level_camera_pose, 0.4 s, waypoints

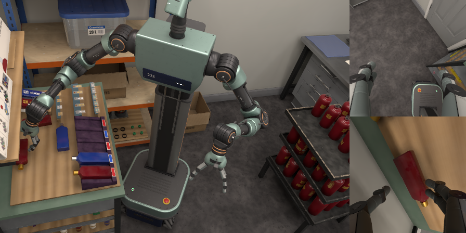R -576 1246 959, -44 89 -13, 90 42 -12, 73, tips 0 -46 145, 12 44 146, -12 45 146. L 289 1119 732, -13 90 -41, -96 0 29, 126, tips 0 75 145, 12 -74 147, -12 -74 147. Base. Camera 1331, 9 71 70, 99 -13 0
R356811490456589487590542488073t500500500i500500500m500500500 L572780433487590459404500529126t500500500i500500500m500500500 B500500500

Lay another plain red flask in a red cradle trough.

R355811489455588486585547525074
